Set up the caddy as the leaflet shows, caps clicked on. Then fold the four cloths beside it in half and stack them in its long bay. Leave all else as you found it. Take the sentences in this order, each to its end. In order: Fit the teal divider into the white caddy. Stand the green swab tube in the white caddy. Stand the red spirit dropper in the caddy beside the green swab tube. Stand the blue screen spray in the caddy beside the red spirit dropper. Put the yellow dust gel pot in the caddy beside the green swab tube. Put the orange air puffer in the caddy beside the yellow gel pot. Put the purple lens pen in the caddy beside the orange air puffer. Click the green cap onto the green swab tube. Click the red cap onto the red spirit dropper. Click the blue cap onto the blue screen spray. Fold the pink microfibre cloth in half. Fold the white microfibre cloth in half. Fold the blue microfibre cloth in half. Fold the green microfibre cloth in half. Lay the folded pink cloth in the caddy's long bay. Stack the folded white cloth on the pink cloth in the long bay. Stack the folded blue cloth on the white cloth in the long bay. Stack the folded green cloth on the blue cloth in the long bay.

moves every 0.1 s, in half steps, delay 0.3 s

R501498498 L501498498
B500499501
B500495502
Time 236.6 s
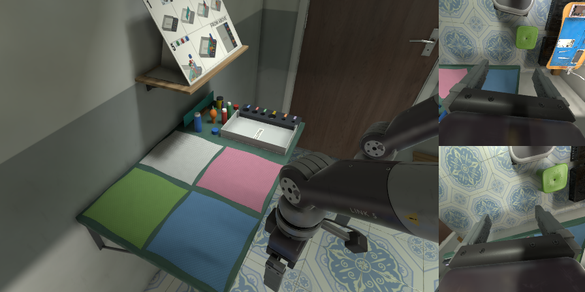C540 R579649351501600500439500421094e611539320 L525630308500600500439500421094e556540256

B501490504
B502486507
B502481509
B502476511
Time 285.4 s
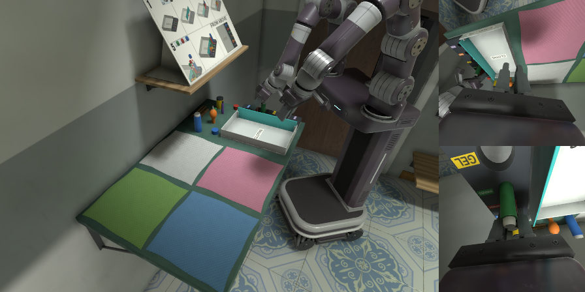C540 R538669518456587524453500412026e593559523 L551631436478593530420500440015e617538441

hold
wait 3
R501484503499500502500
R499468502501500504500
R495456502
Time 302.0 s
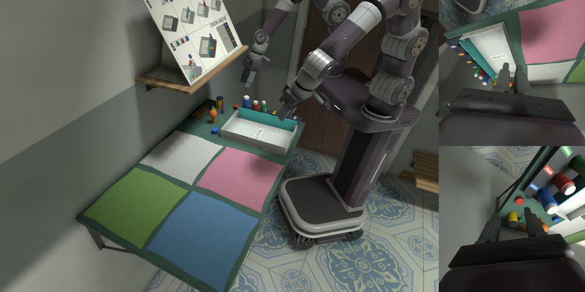C540 R528654547469594489528498404052e591545549 L551631436478593530420500440015e617538441

R473506516497474508500
R469508515497472508500
R468508512497472508500
R466508505497474508500
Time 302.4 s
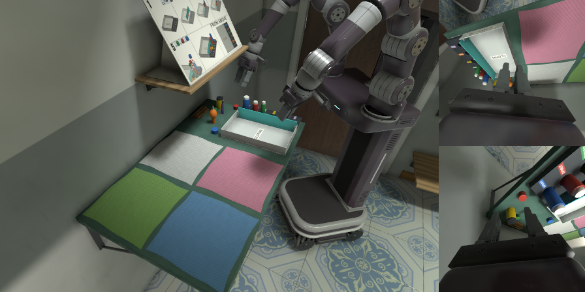C540 R522656551467592480548499412052e587551554 L551631436478593530420500440015e617538441

R465508498497474508500
R460510488495474507500
R459512479495476507500
R458514475495478507500
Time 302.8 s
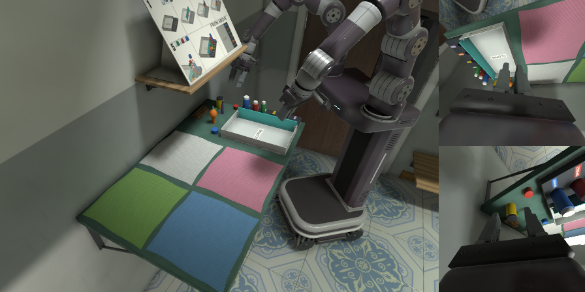C540 R514658552467590471565499424052e581557557 L551631436478593530420500440015e617538441

R458512475496478505500
R463510479496482505500
R472508484497488503500
R486502491
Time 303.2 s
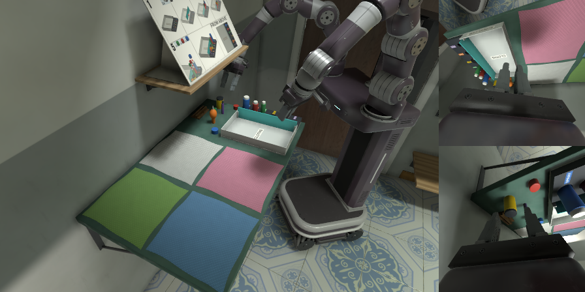C540 R506661548469588464576500435052e575562558 L551631436478593530420500440015e617538441

R498498495499498502500
hold
hold
R502498501
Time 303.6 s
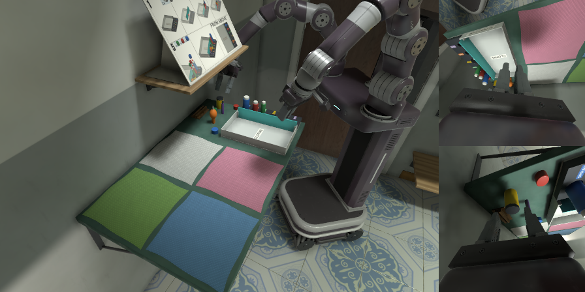C540 R500663545471587460581500441052e570568558 L551631436478593530420500440015e617538441

hold
R500500500
R499506497
R498512493
R497520490500502500500
R496524488
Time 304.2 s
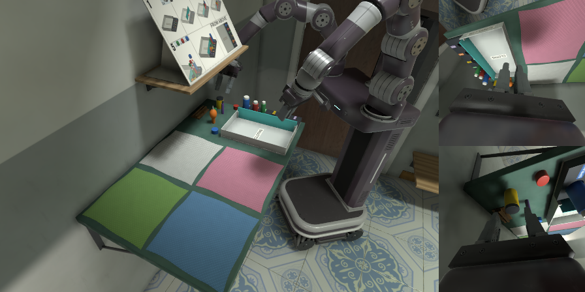C540 R500663545471587460581500441052e570568558 L551631436478593530420500440015e617538441

R494524487
R494524487
R494524487
R495520490
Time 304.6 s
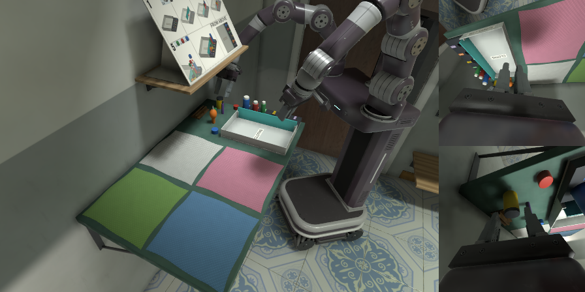C540 R499669542471587460581500441052e567572557 L551631436478593530420500440015e617538441

R496514492
R498508495
hold
hold
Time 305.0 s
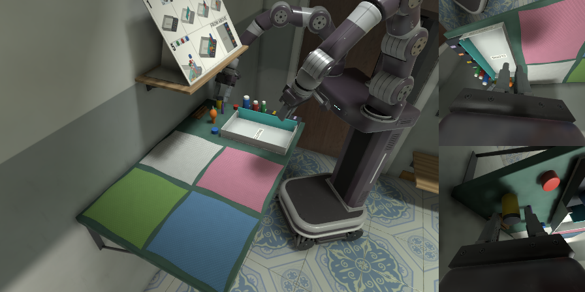C540 R497673540471587460581500441052e565575556 L551631436478593530420500440015e617538441

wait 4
R503498499
hold
hold
hold
R502498501500500500495
hold
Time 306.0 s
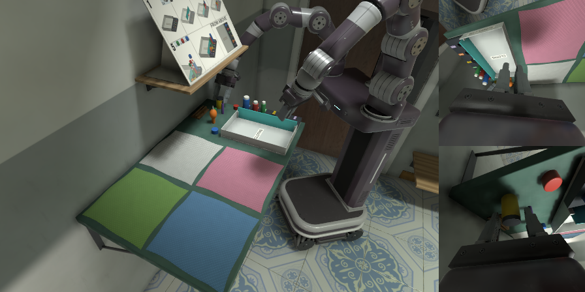C540 R497674540471587460581500441052e565576555 L551631436478593530420500440015e617538441

R502498501500500500495
hold
R503498499500500500495
hold
R503498499499500502495
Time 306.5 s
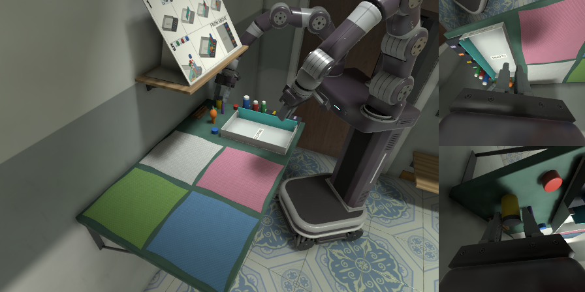C540 R497674540471587460581500441043e565576556 L551631436478593530420500440015e617538441

hold
R502498501500500500500
R502498501500500500495
R502498501500500500500
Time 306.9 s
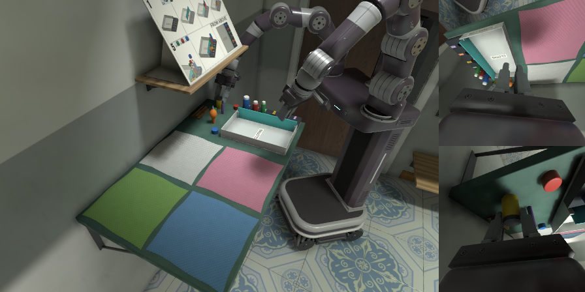C540 R497674540470587460581500441036e565576556 L551631436478593530420500440015e617538441

hold
hold
R502494501
R504488501
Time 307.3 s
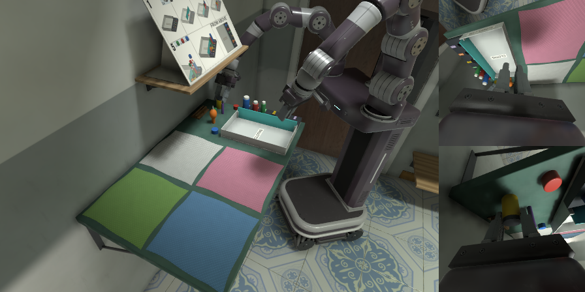C540 R497674540470587460581500441036e565576556 L551631436478593530420500440015e617538441

R506480502
R506474502
R506470502
R506472502
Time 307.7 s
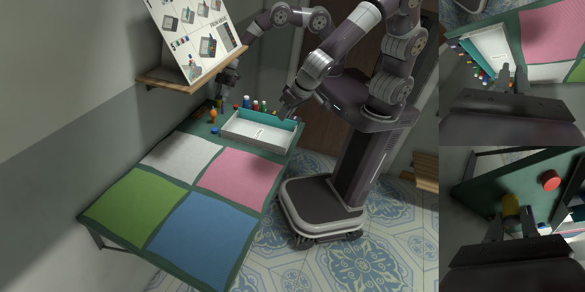C540 R498673540470587460581500441036e565575556 L551631436478593530420500440015e617538441

R506478502
R504484501
hold
hold
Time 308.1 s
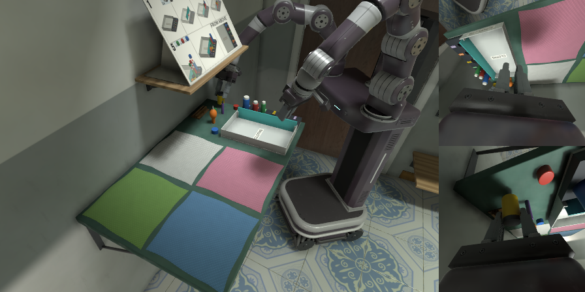C540 R498667541470587460581500441036e568571556 L551631436478593530420500440015e617538441

hold
R508494501500506500500
R518492504503510499500
R525488507503516497500
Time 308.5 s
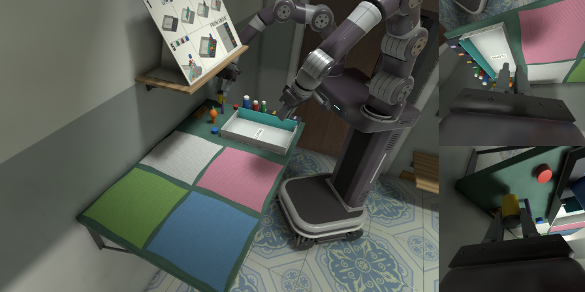C540 R498666541470587460581500441036e568570556 L551631436478593530420500440015e617538441

R529488508503520497500
R532486511503524497500
R536486512504526495500
R537484509504526495500
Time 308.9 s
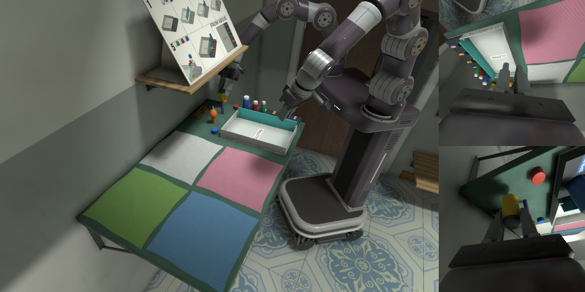C540 R502664542468587464575500434036e570567555 L551631436478593530420500440015e617538441

R536486506504526495500
R537488502502526494500
R536488500503526492500
R537490498503528492500
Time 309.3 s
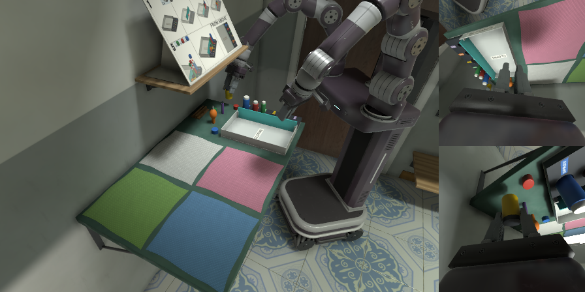C540 R509662544464589473561500421036e577560553 L551631436478593530420500440015e617538441

R538490494503526492500
R537490492501526492500
R535490491501526492500
R535492491501526492500
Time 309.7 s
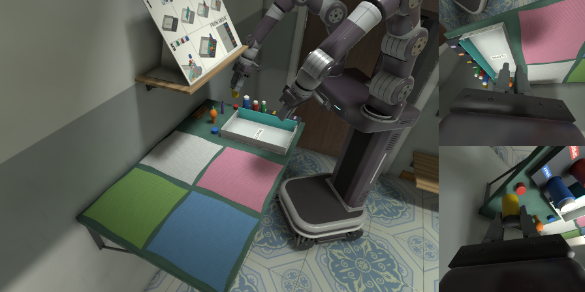C540 R517660544464591482543500410036e582554551 L551631436478593530420500440015e617538441

R537492492503528492500
R537492492503528492500
R539492490501526492500
R542494489501528490500
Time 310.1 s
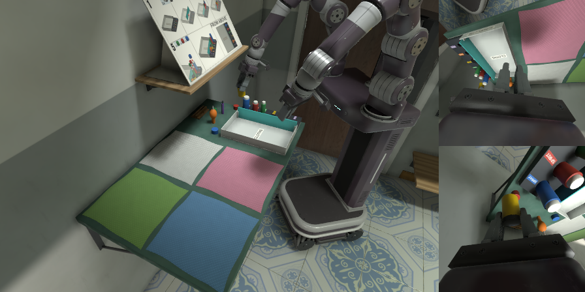C540 R524658542466593490525499403036e586549547 L551631436478593530420500440015e617538441

R543494487503528492500
R543494487501528496500
R543496485501528498500
R543498485501528503500
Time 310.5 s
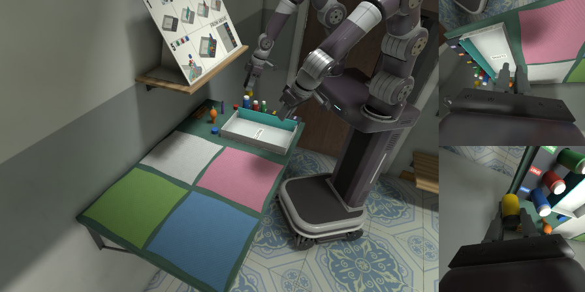C540 R533656540470596499503500400036e589543543 L551631436478593530420500440015e617538441

R544500483502528505500
R547502480502526507500
R550504477502526507500e550510485 Le500498500
R552506473501528509500e545512486 Le496498499
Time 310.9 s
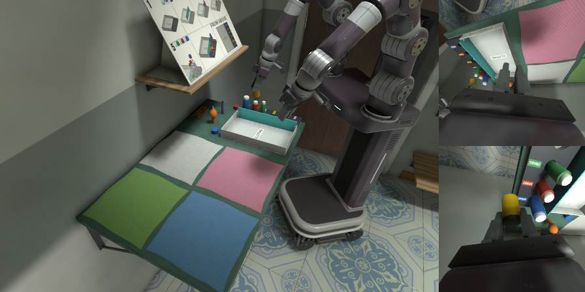C540 R541656537470595505485501401036e594542540 L551631436478593530420500440015e617538441

R552508472500528506500e535508485
R548510466502522507500e529510483 Le502500501
R543512460503516510500e519508477
R539514454503512510500e507508468
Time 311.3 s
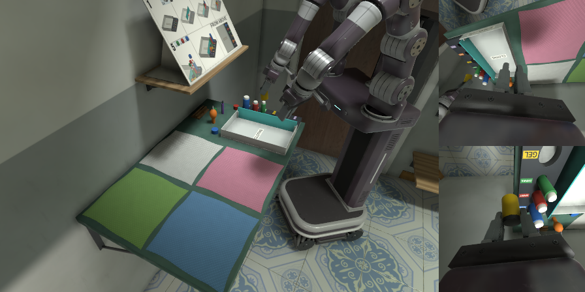C540 R551657531466593513466501406036e605544537 L551631436478593530420500440015e617538441

R537516449503510510500e499510460
R525518447504508508500e487512451
R510518446502506507500e482516447
R492520449501504504500e478520452
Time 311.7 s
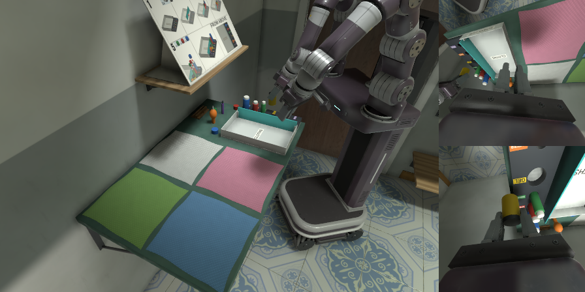C540 R561660521460589521455501411036e610547530 L551631436478593530420500440015e617538441

R483518456501500504500e479522463
R482514466e487522476 Le502500501
R484508473499500502500
R492504487
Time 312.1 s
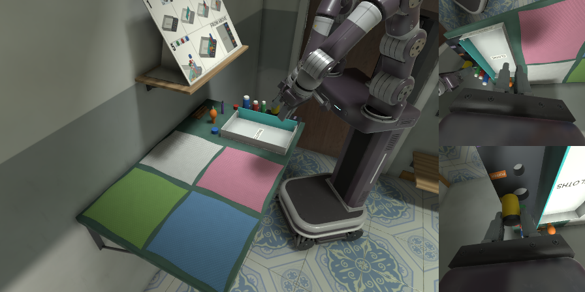C540 R561664511458587524453501412036e607550521 L551631436478593530420500440015e616538441

hold
hold
hold
hold
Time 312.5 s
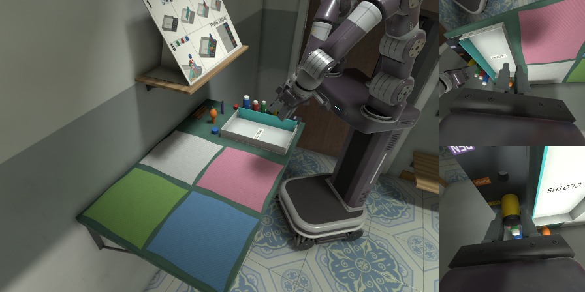C540 R558666507457587524453501412036e604554517 L551631436478593530420500440015e617538441

hold
R499498504
R495500507
R497504508
R501506504
R501508503
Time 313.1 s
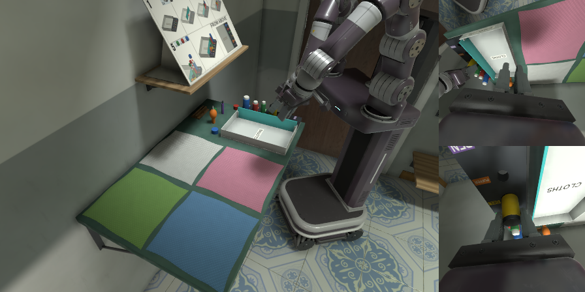C540 R557666507457587524453500412036e604554517 L551631436478593530420500440015e617538441

R502496501
hold
R501494503
hold
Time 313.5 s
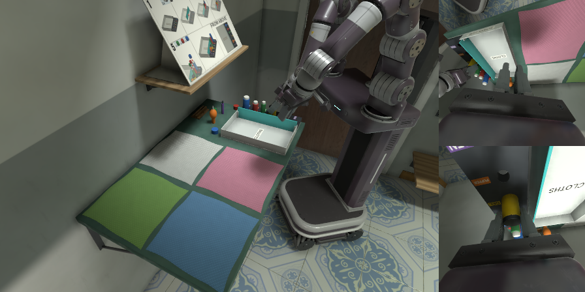C540 R557667507457587524453500412036e604554517 L551631436478593530420500440015e617538441

hold
hold
R502498501501500503500
R502498501502500505500
R502498501504500508500
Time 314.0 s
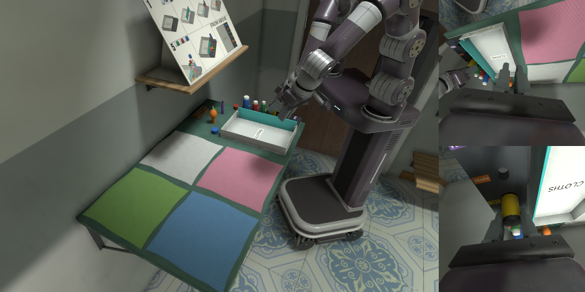C540 R557666508457587524453500412036e604554517 L551631436478593530420500440015e617538441

R502500501
hold
R502502501
R502504501
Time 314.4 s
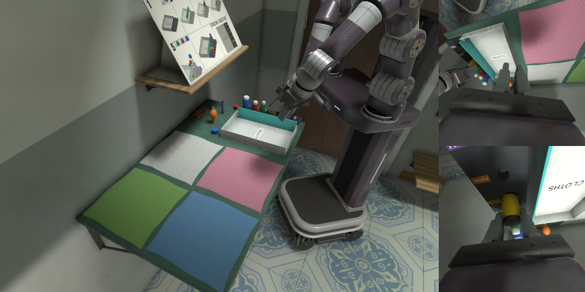C540 R557666507453585525453500412036e605555517 L551631436478593530420500440015e617538441

R502498501500500500500
hold
R499498502
hold
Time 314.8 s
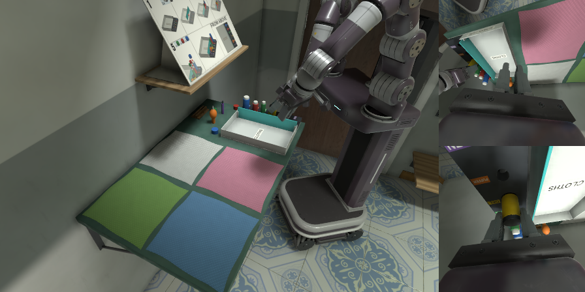C540 R557666507453584526453500412036e605555516 L551631436478593530420500440015e617538441

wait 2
R502500501
R502502501
R502504501
hold
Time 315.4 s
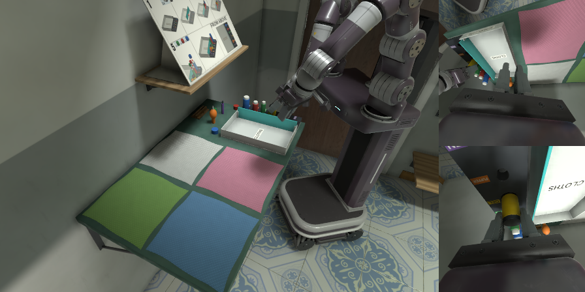C540 R557666507453584526453500412036e605555516 L551631436478593530420500440015e617538441

hold
hold
R501504503
hold
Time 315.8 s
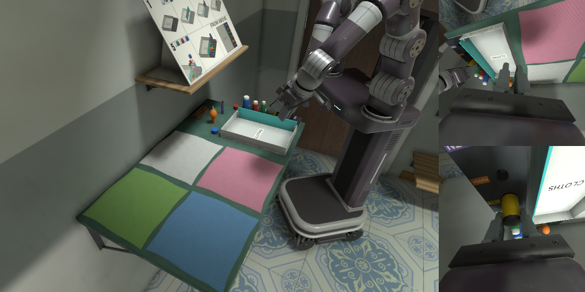C540 R557666507452584526453500412036e605556516 L551631436478593530420500440015e617538441

R502502501
hold
R500504500
R498504499
R497504501
R499502504
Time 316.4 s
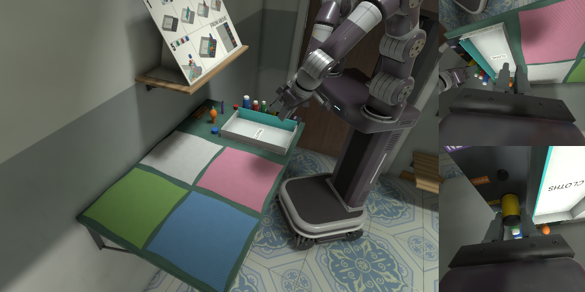C540 R557666507453584526453501412036e605556516 L551631436478593530420500440015e617538441

R500504506
hold
R502504505
R504502506
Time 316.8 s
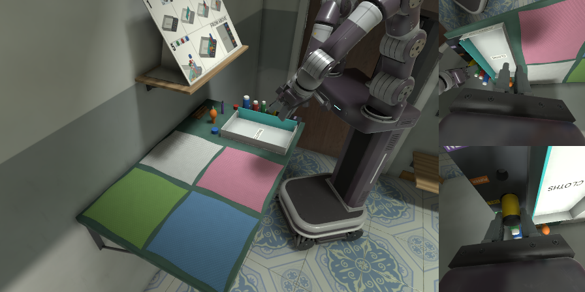C540 R557666507453584525453500412036e605556516 L551631436478593530420500440015e617538441

R506504506
R505504504
R506504500
hold
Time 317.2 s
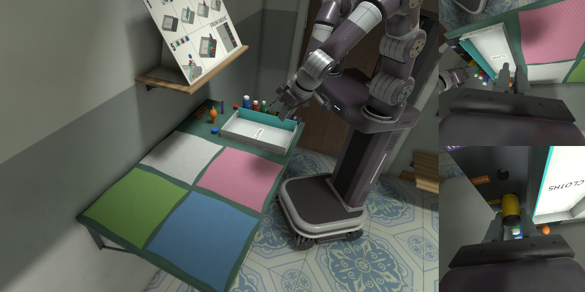C540 R557666508452584525453500412036e605555517 L551631436478593530420500440015e617538441

R502502501
R499502502
R499504502
hold
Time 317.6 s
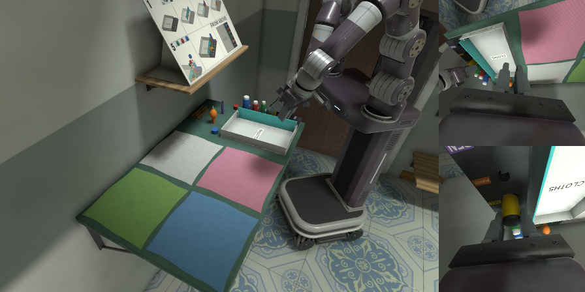C540 R558666508452584526453500412036e605556516 L551631436478593530420500440015e617538441

R501506503
R500504500
R498504499
R497504497
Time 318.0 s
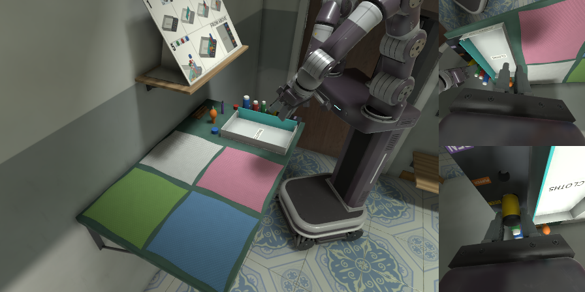C540 R558666508452584526453500412036e605556516 L551631436478593530420500440015e617538441

R497504497
R497504497
R496504499
R496502501
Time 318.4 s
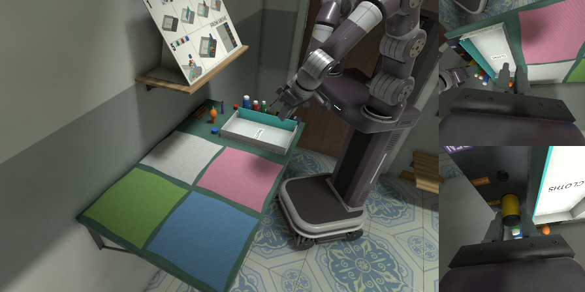C540 R557666507453584526453501412036e605556516 L551631436478593530420500440015e617538441

R494502500
R491504501
R493504502
hold
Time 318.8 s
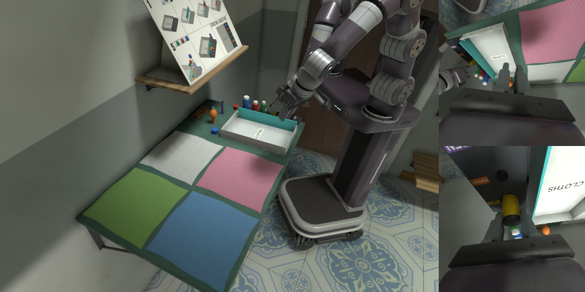C540 R557666507453584526453501412036e604556516 L552631436478593530420500440015e617538441

R495502502
R497502503
R499502504
R501504503
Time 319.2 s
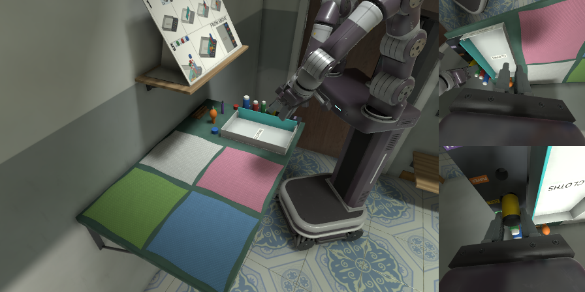C540 R557666507453584526453501412036e604556516 L552631436478593530420500440015e617538441

R505504504
R507504505
R508502507
R509504505
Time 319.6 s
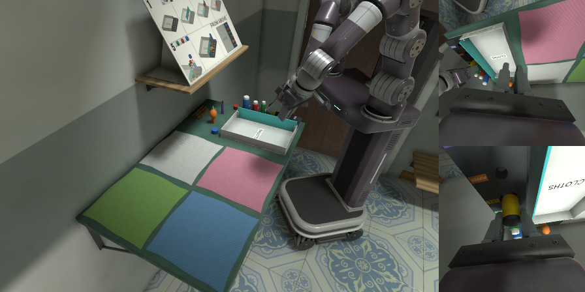C540 R556666508452584526453500412036e605556516 L551631436478593530420500440015e617538441

hold
R507504505
R505504504
R503504503
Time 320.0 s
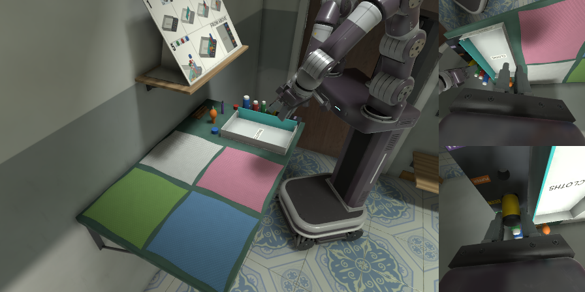C540 R557666508452584525453500412036e605556517 L551631436478593530420500440015e617538441

R501504503
R501504503501498498500
hold
hold
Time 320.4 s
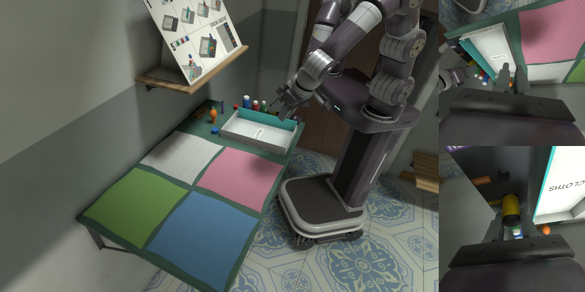C540 R557666508452584526453500412036e605556517 L551631436478593530420500440015e617538441

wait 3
R503502503
R506504502
hold
R506504500
hold
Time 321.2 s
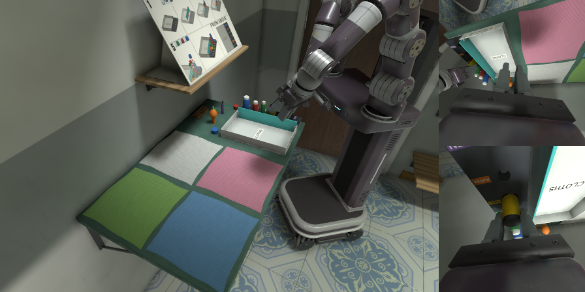C540 R557666508452584525454500411036e605556517 L551631436478593530420500440015e617538441

R504502499
R503502499
R499504497498500499500
R499504497
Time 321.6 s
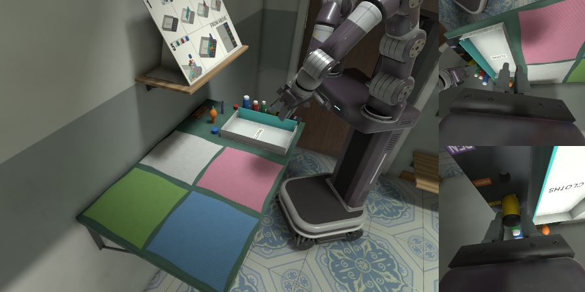C540 R558667507452584526454501411036e606556516 L551631436478593530420500440015e617538441

R499504497
R497504497
R496504499
R494502498
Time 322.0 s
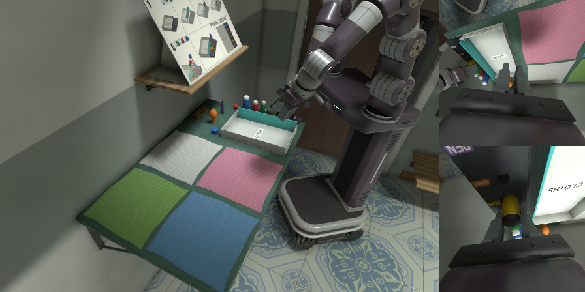C540 R558667507452584526453500412036e605556516 L551631436478593530420500440015e617538441

R492504499
R490504499
R489502496
R488502498
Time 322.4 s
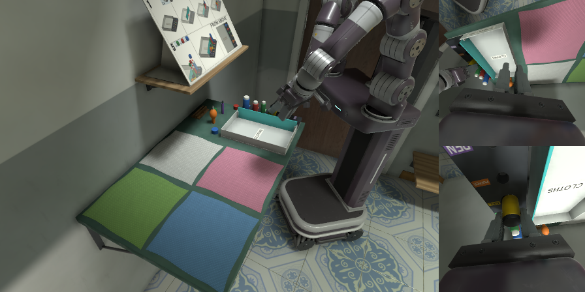C540 R558667507453584526453501412036e605556516 L552631436478593530420500440015e617538441

R492502497497500501500
R498504499
R500502500
R502502501497502501500
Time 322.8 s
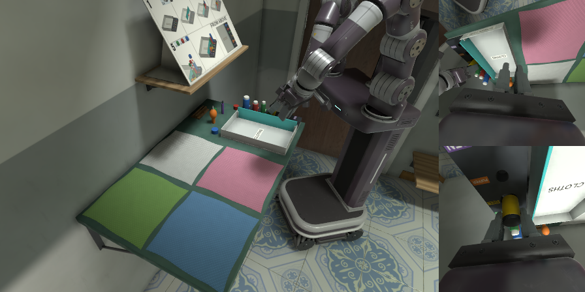C540 R557666507453584526453502412036e604556515 L552631436478593530420500440015e617538441

R504502501
hold
R503502503
R503504503
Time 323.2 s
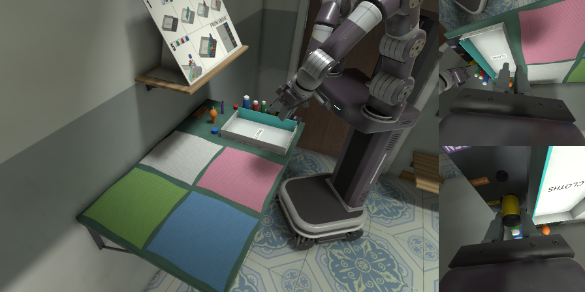C540 R557667507453584526452501412036e605556516 L551631436478593530420500440015e617538441

hold
R501504503
R500504506
hold
R497504508
